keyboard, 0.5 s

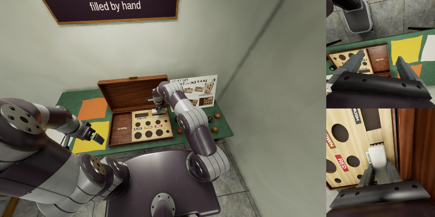R -41 784 528, -1 100 1, -14 -1 99, 37. L -360 544 188, -1 100 1, -98 -1 21, 94. Base. Head -8 55. Camera 1669, 0 82 57, 100 0 0

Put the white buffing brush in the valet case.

R> f11 x6
